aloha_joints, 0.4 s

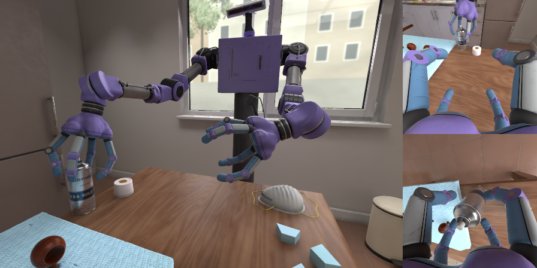R joints 52 18 41 37 -89 -105, 814 -491 122, 32 -8 -94, -43 87 -22, 91, tips 0 -55 179, 55 0 178, 0 55 179, -55 0 179. L joints 39 -9 53 -148 96 -159, 716 -92 182, 9 -93 -37, -68 -33 65, 139, tips 0 80 179, 79 -1 179, 0 -79 179, -80 0 179. Camera 1252 -22 348, -96 -21 -20, -21 98 0
[0.673, -0.162, 0.924, -2.591, 1.677, -2.770, 0.71, 0.000, 0.080, 0.179, 0.079, -0.001, 0.179, 0.000, -0.079, 0.179, -0.080, 0.000, 0.179, 0.912, 0.310, 0.714, 0.647, -1.562, -1.832, 0.46, 0.000, -0.055, 0.179, 0.055, 0.000, 0.178, 0.000, 0.055, 0.179, -0.055, 0.000, 0.179]

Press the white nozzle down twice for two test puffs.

[0.673, -0.161, 0.924, -2.591, 1.677, -2.770, 0.72, 0.000, 0.080, 0.179, 0.080, -0.001, 0.179, 0.000, -0.080, 0.179, -0.080, 0.000, 0.179, 0.932, 0.317, 0.796, 0.700, -1.702, -1.779, 0.51, 0.000, -0.059, 0.179, 0.060, 0.000, 0.178, 0.000, 0.060, 0.179, -0.059, 0.000, 0.179]
